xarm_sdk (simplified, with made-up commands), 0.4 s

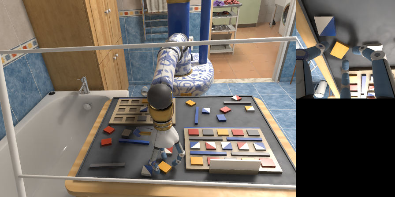R 730 -45 32, 6 5 -100, -80 60 -2, 50, tips 0 -49 146, 22 13 146, -21 12 146. Base. Camera 1232 -4 593, -84 -14 -52, -12 99 -8
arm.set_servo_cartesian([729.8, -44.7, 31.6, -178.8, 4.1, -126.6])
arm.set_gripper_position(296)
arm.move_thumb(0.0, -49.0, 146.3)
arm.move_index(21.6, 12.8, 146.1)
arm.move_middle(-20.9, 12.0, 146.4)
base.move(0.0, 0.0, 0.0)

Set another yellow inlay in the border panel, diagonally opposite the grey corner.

arm.set_servo_cartesian([731.0, -44.0, 26.6, -178.8, 4.1, -126.6])
arm.set_gripper_position(117)
arm.move_thumb(0.0, -28.8, 146.4)
arm.move_index(17.4, 10.1, 146.1)
arm.move_middle(-15.5, 9.3, 146.4)
base.move(-0.1, 0.2, 0.0)
